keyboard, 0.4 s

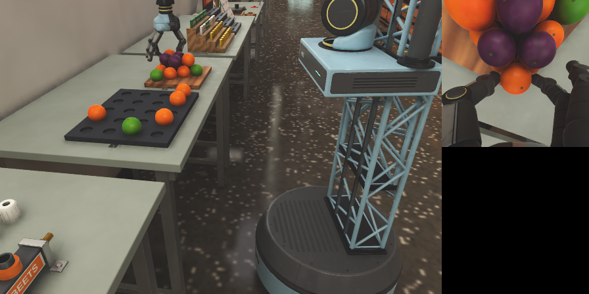R -243 403 1543, 0 100 0, -94 0 -34, 53, tips 0 -39 176, 30 96 176, 0 38 178, -30 95 176. Camera 1318, -1 51 86, 100 2 0

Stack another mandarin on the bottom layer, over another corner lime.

> z5 thumb 0 -4 0 index 0 3 -1 middle 0 3 0 ring 0 2 -1
